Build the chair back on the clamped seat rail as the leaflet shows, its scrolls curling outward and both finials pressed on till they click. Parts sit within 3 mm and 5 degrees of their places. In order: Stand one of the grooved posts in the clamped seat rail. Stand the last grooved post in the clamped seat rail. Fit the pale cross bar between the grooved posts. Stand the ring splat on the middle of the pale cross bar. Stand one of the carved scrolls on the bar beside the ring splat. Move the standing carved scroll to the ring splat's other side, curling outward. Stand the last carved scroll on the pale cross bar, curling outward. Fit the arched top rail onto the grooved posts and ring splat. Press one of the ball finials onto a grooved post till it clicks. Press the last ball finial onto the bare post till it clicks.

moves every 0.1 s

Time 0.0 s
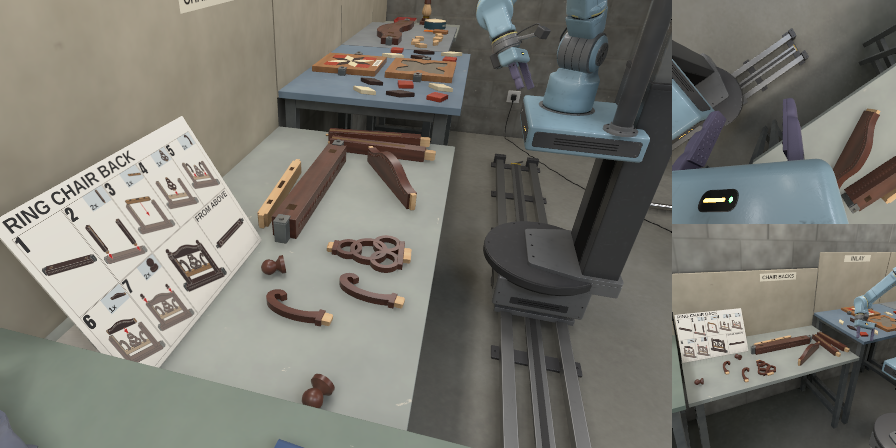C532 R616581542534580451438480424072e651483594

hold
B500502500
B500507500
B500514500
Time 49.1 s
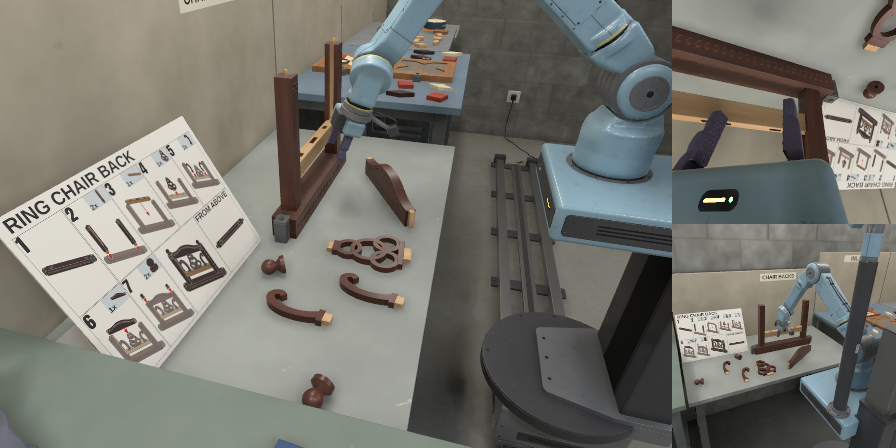C532 R504608492469595501533512406070e571496493

R513515471515457502500
R512515472515457501500
R510515476516458500500
R508514477516457500500
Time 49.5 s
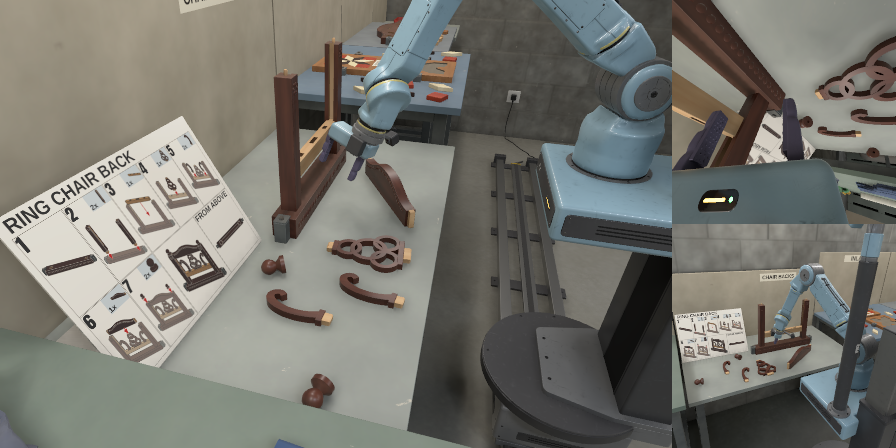C532 R509615480466594502582531451070e569497484

R507512478516458499500
R507512482516458499500
R506512482517457498500
R506511484517457498500
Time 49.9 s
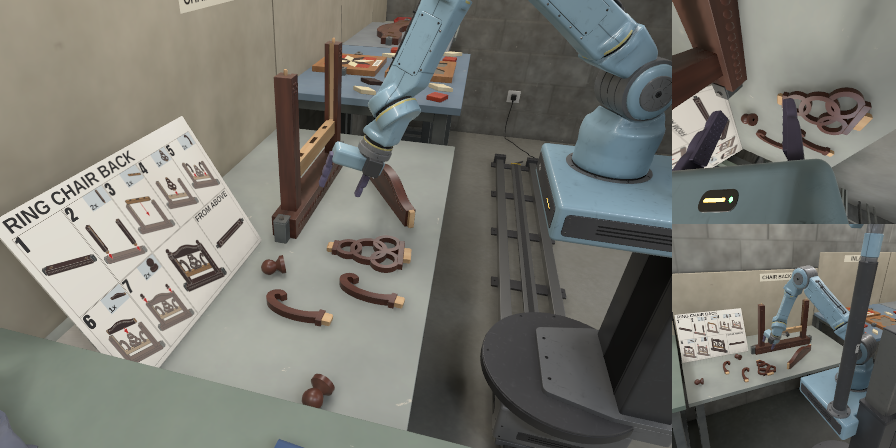C532 R512620473466594502594533510070e568499474

R505511485516458498500
R504512486516457498500
R503513487517456498500
R503513487516458498500
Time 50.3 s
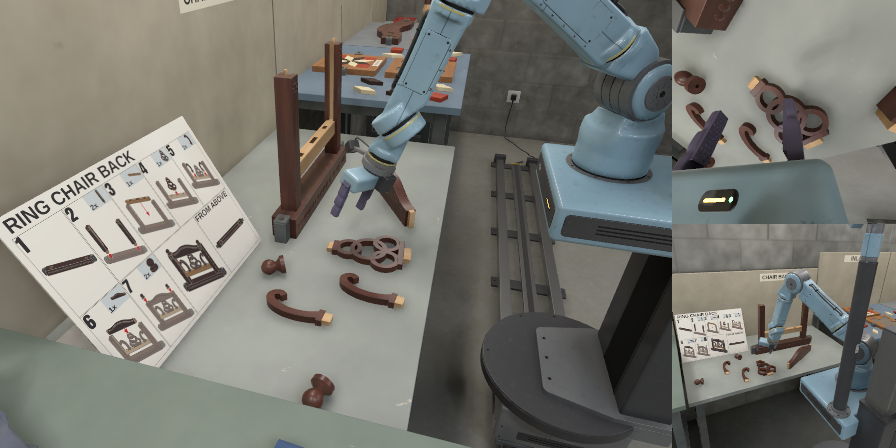C532 R514625467466594504566521572070e567503464

R502514489514462497500
R500514491512467498500
R499513495509477499500
R498513495506485499500
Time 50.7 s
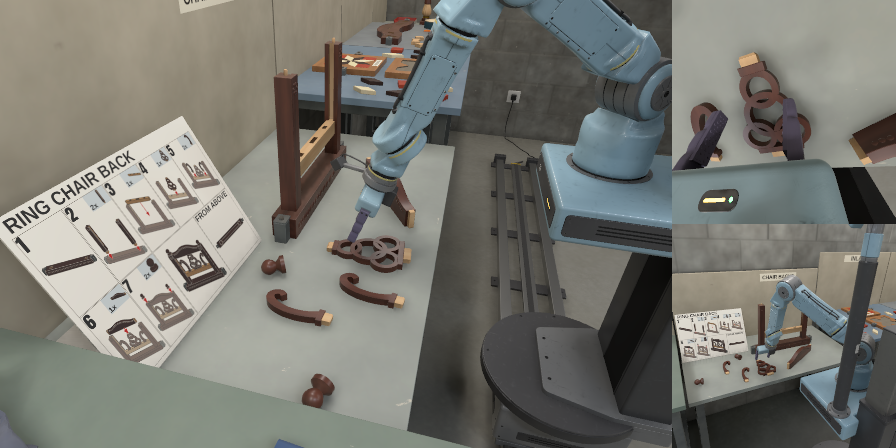C532 R514631463467594505521502598070e566509452

R497511500503493499500
R498507500
R499502499
R499501500
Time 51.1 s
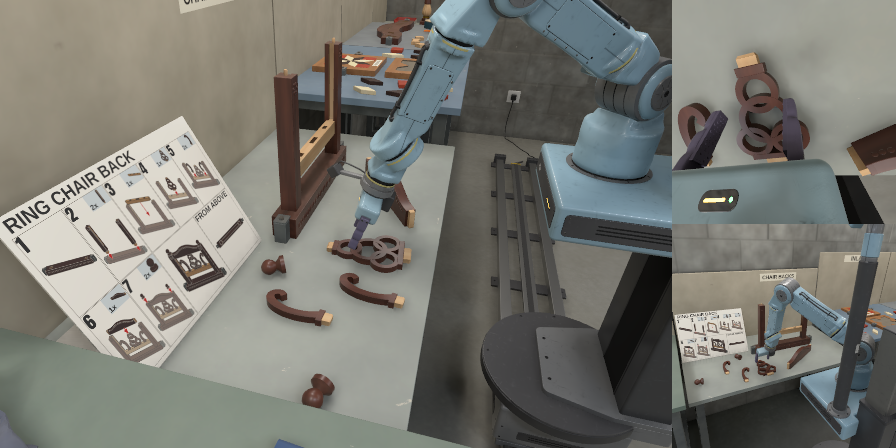C532 R513634463468594505517501598070e565513450

hold
R500500500
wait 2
R498506500500500501500
R495513501
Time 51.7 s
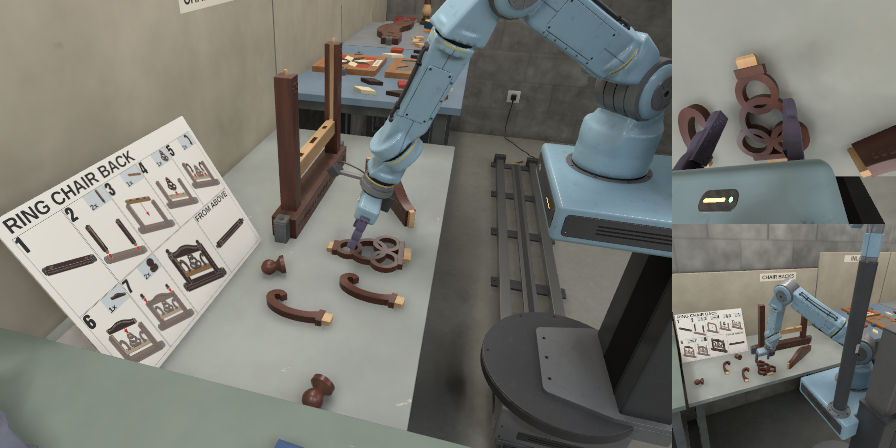C532 R513635463467594505518501598070e565514448

R494518501
R493518502
R495513497
R497507494
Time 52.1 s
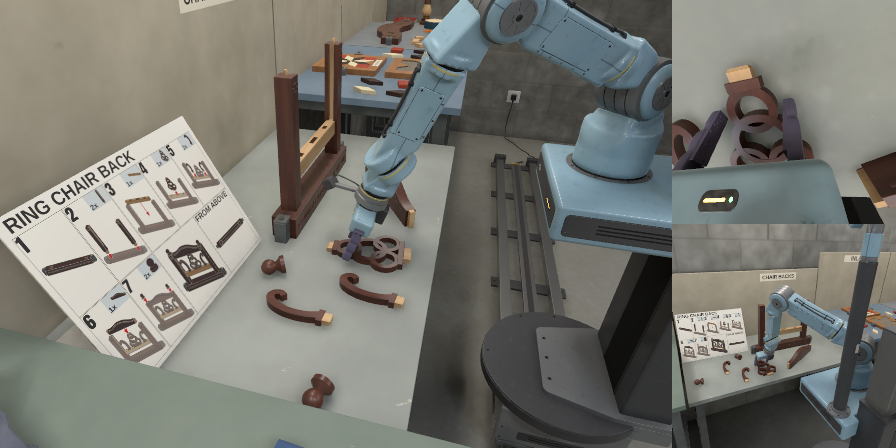C532 R511642463467594505518501598070e562521445

R498501495
hold
hold
hold
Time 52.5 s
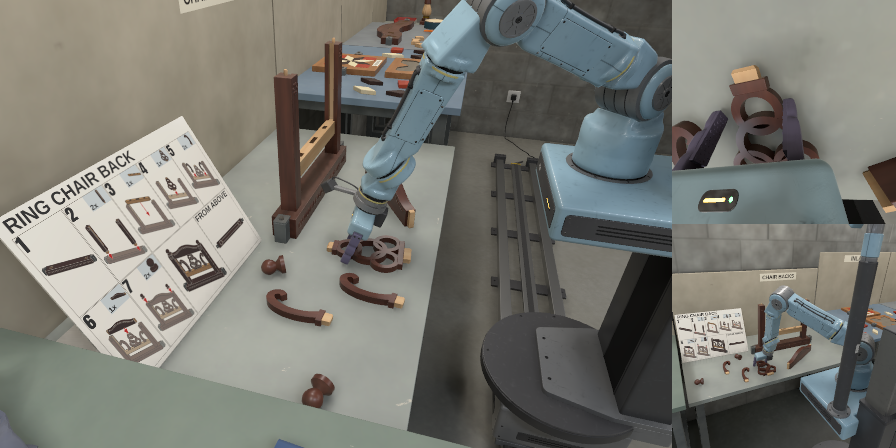C532 R510642462467594505518501598070e562522445

R500500500500500501460
R500500500500500501460
R500501499500500500460
R500500500500500500460
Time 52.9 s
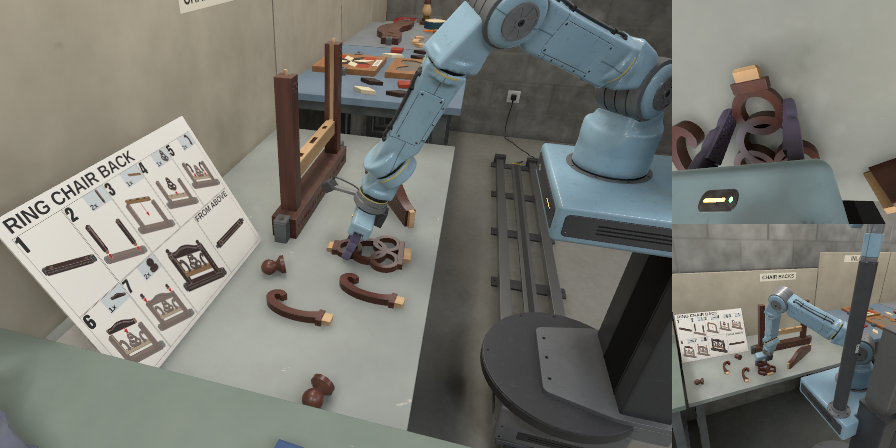C532 R510642462466594505518501598056e562522444

R500500500500500500490
R500500500500500500490
R500496501500500500490
R500489501500499500500
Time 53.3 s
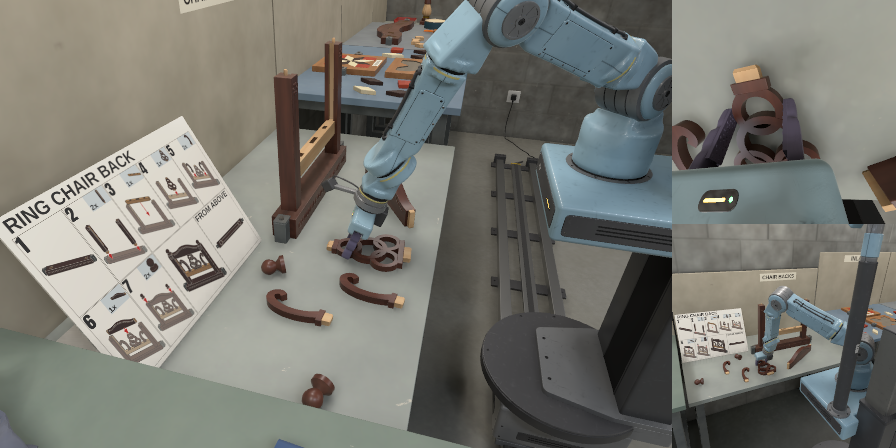C532 R510642462466594505518501598055e563522444

R498479505498498502500
R496470511496497504500
R494465518494495507500
R491463526493493512500
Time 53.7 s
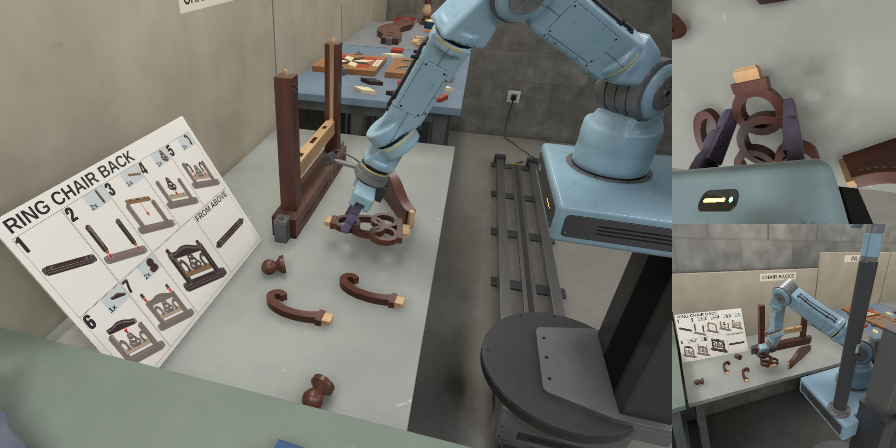C532 R508628467458591496511509599055e566513447

R489464531493493515500
R488465533494493518500
R488466535495494520500
R489467535496496522500
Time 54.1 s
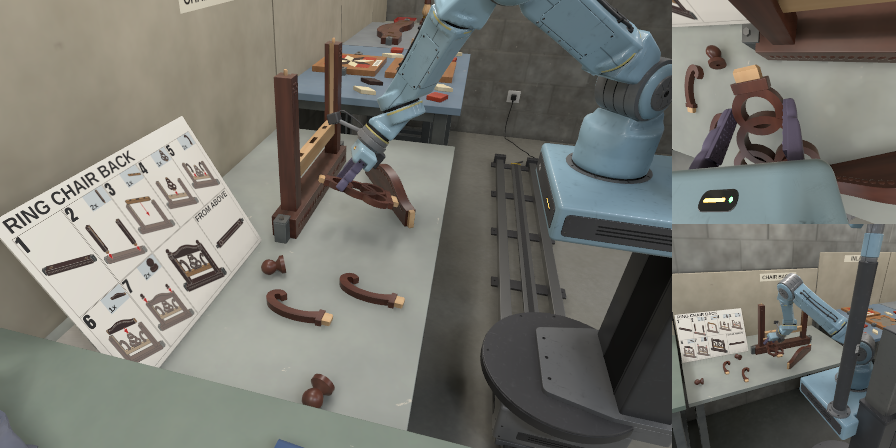C532 R502613482436575484498519598055e566508453

R490468535498499524500
R490469534500501525500
R490470531502504525500
R491471530503506524500
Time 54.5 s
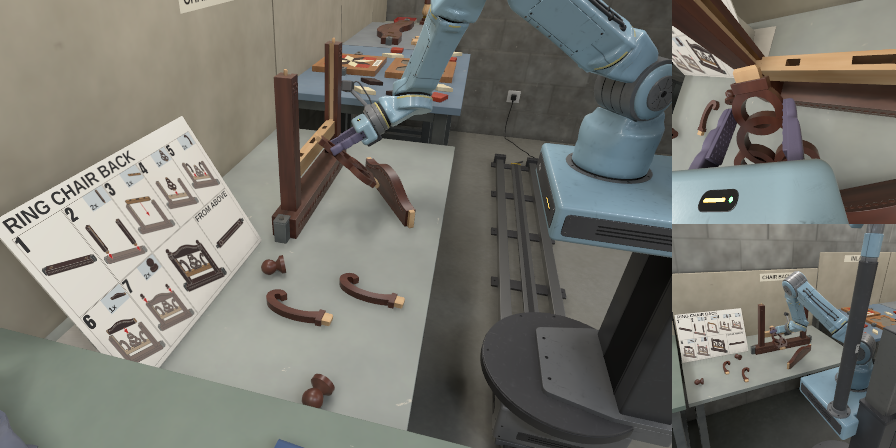C532 R498600496413547487494517598055e564507463

R492470529503507524500
R493468530504509525500
R493468530505510525500
R492467529506511524500
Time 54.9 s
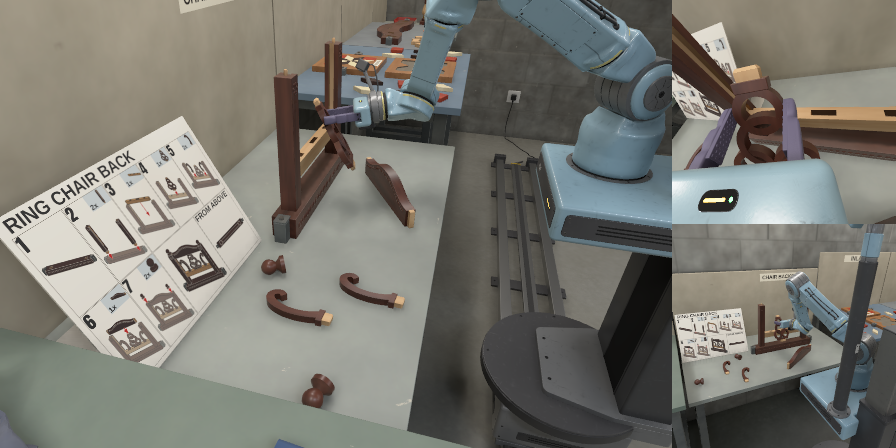C532 R495586509401513502503509600055e562508470

R491465529506511523500
R492463529507512523500
R492466529507512522500
R492474525507511520500
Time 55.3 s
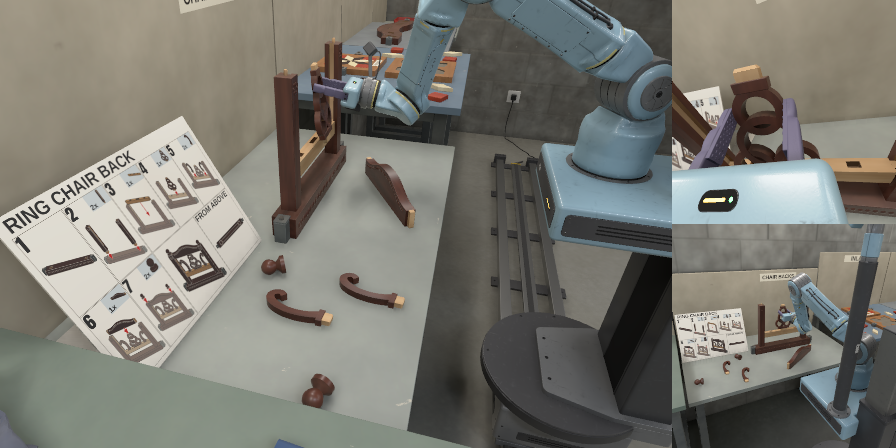C532 R491571522404479519518503598055e560510476

R494486520506510515500
R496500512503506510500
R498507506501503505500
R499507503
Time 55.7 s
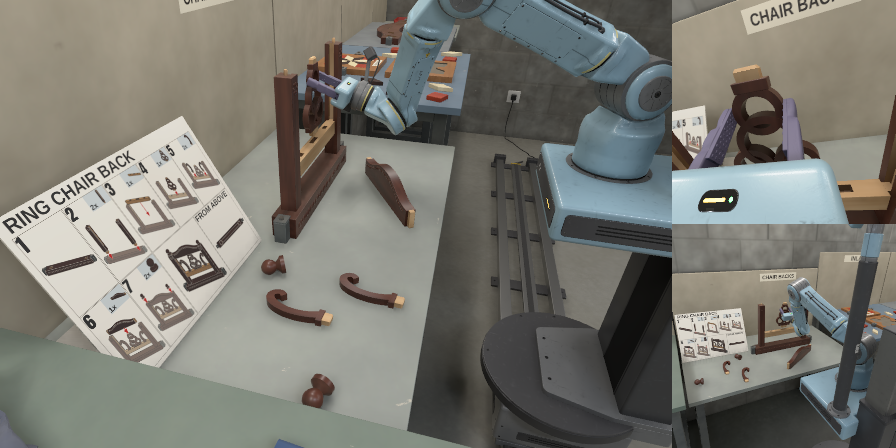C532 R489571527409466525526501596055e556517479

R500504500
R500503499500500500500
hold
hold
hold
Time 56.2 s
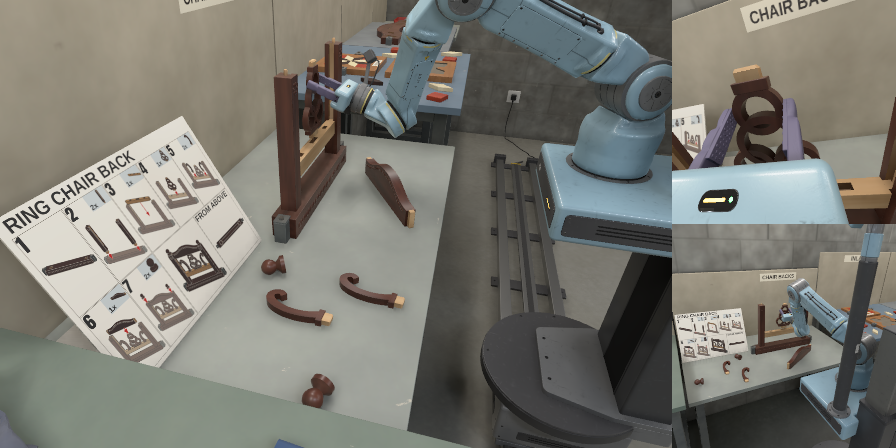C532 R489572526409466525526501596055e556518479

hold
R500501500
R500503499501500500500
R501504498501500501500
R501504497501500501500
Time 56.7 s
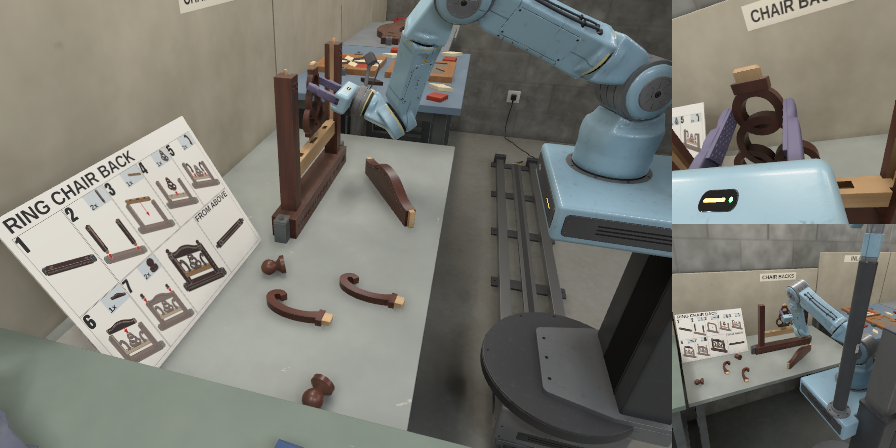C532 R489573526410465525526500596055e555519479

R500505498
R499505499
R500504500
R500504500
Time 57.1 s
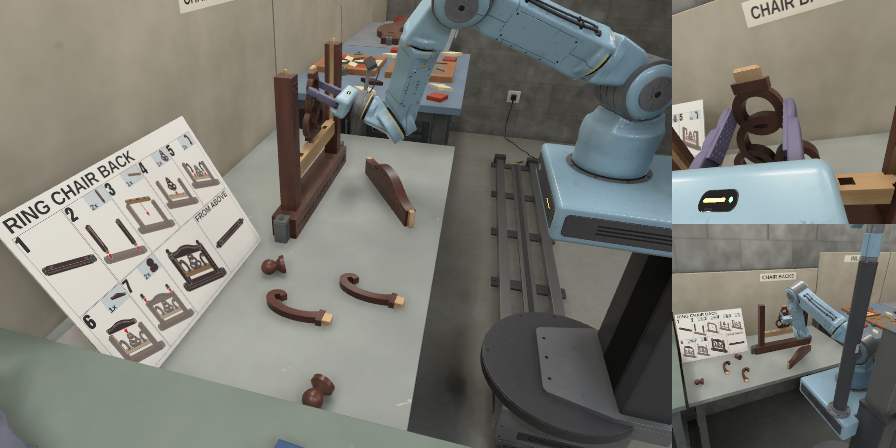C532 R489575526410465525527500596055e554521479

R500505500
R500505500
R500504501
R500504501
